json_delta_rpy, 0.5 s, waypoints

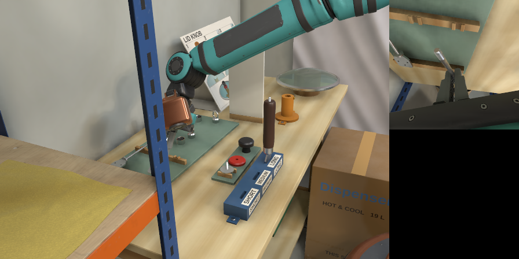R 657 383 70, -6 52 -85, -85 -48 -23, 4. Camera -19 897 545, 66 -61 -44, -70 -71 -6

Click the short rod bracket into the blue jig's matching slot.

{"arm": {"position": {"x": -95.5, "y": -16.0, "z": 22.6}, "rotation": {"roll": -22.1, "pitch": -22.1, "yaw": 27.7}, "grip": 0.00}}
